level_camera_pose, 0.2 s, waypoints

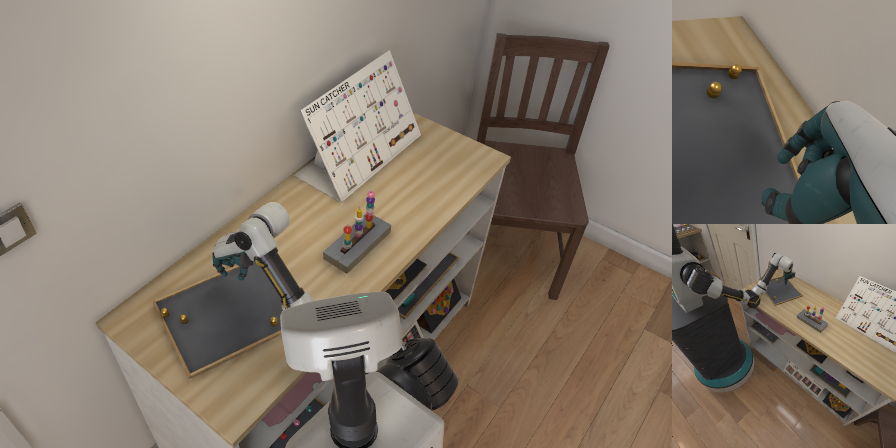R -252 1166 956, -1 100 -2, -97 0 25, 15, tips 15 26 124, 15 68 126, 7 43 74, -10 40 66, -21 39 60. Base. Camera 2063, 0 72 70, 100 0 0
R437791489499600498403500525015t500500500i500500500m500500500r500500500l500500500 B500500500

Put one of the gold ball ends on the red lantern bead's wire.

R425795481499600499403500523015t500499500
